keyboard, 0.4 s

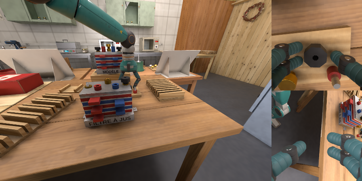R 285 -29 -29, -69 68 25, -28 -57 77, 30, tips 0 -24 145, 12 23 147, -12 23 146. L -36 212 476, 1 100 1, 100 -1 5, 39, tips 0 28 145, 12 -28 147, -12 -28 146. Base. Head 28 27. Camera 252, 0 45 89, 100 0 0

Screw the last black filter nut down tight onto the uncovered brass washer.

L> x14 thumb 0 -5 0 index 0 5 0 middle 0 6 0
